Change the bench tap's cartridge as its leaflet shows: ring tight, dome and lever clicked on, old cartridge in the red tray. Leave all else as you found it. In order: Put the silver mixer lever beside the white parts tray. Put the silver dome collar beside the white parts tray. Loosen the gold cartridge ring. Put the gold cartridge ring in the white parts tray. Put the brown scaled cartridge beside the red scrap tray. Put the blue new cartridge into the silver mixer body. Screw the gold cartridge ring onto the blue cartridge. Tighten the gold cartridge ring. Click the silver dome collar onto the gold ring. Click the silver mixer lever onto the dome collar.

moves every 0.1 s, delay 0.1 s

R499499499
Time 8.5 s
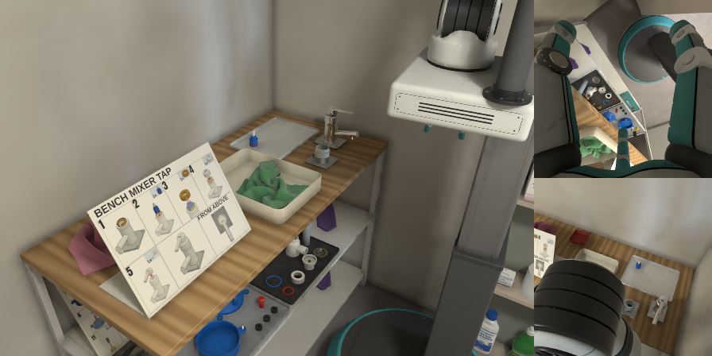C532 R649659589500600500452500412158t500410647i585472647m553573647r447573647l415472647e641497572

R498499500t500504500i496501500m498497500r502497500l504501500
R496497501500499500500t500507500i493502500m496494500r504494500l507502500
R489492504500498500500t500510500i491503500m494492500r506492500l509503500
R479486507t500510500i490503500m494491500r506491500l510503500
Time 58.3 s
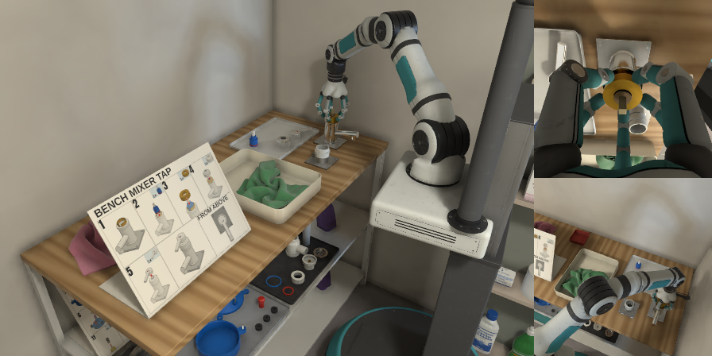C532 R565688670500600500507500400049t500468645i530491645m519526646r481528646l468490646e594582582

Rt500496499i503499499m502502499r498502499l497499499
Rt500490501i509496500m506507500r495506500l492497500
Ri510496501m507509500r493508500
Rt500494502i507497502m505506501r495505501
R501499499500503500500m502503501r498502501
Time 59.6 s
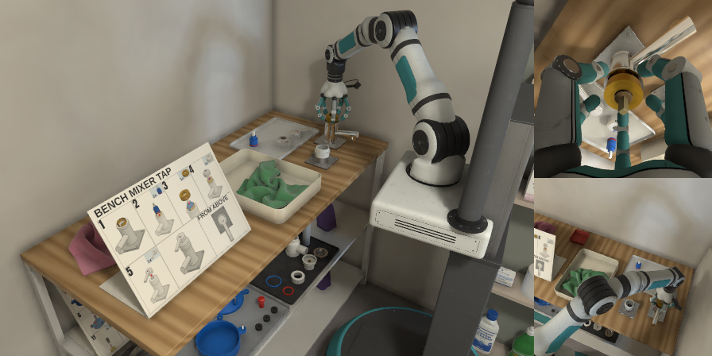C532 R565688670500600501422501438068t500458647i540487647m525534646r475534647l460487647e594582582

R501499499500553501500
R501499499500553500500
R500499499500553500500
R500499499500553500500
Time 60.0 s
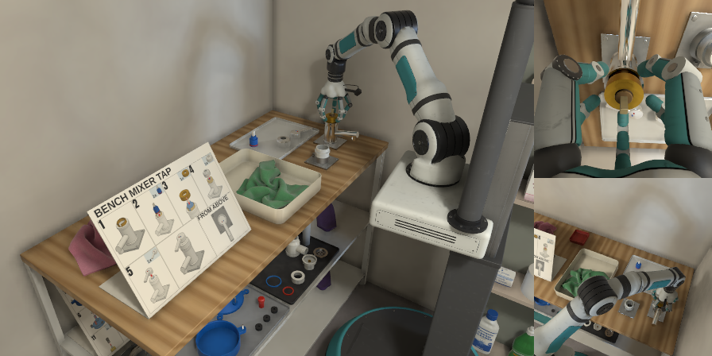C532 R565688670500600500400500501068t500458647i540487647m525534646r475534647l460487647e594582582

R500499499500553500500
R500499499500553500500
R500498499501553500500
R501498499501554500500
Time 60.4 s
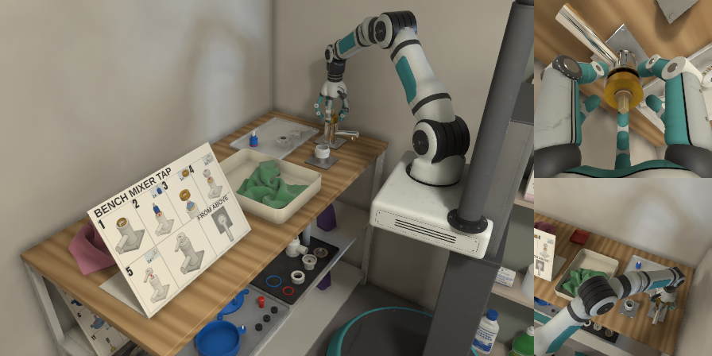C532 R565688670500600500430500571068t500458647i540487647m525534646r475534647l460487647e594582582

R501499499500554501500
R501499499500553501500
R500499499500553500500
R500498499500553500500
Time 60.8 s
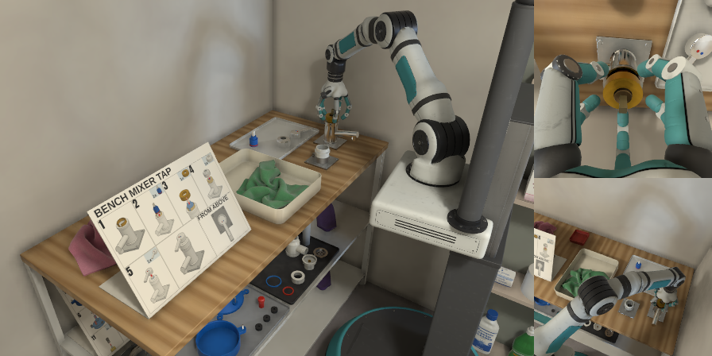C532 R565688670500600500511500599068t500458647i540487647m525534646r475534647l460487647e594582582

R500499499501553500500
R501499499501553500500
R500499498500553500500
R500498498500553501500
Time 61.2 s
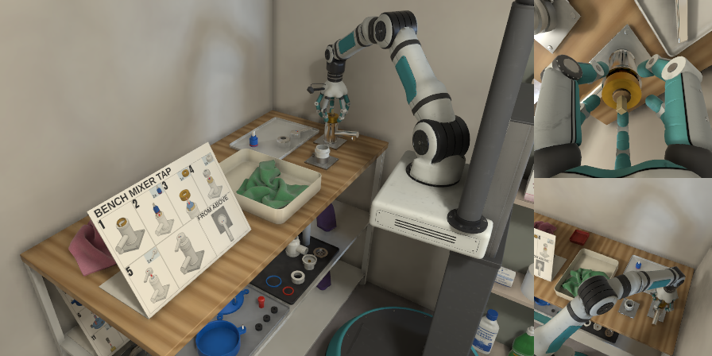C532 R565688670501600500571499570068t500458647i540487647m525534646r475534647l460487647e594582582

R500499499501552501500
R501499499501549500500
R501499499500541500500t500503500i497501500m499498500r502498500l503501500
R500498499500529500500t500506500i494502500m496495500r504495500l506502500
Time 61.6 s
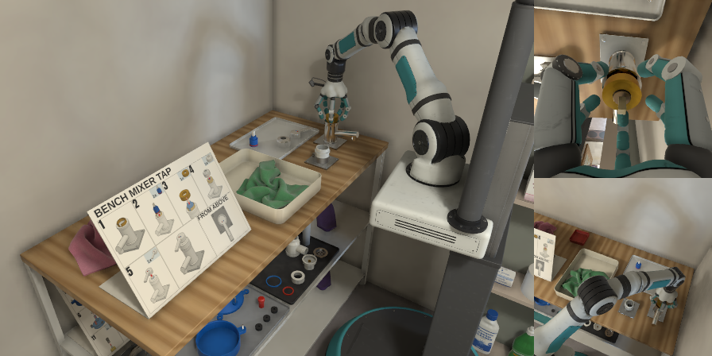C532 R565688670500600501600500494068t500458647i540487647m525534646r475534647l460487647e594582582

R500499499500517500500t500509500i491503500m495493500r506492500l509503500
R500499499500509500500t500511500i490503500m493491500r507491500l511504500
R501499499500505500500t500503499i496501499m498497499r503496499l505502499
Rt500512495i483505493m490486493r510485493l518506492
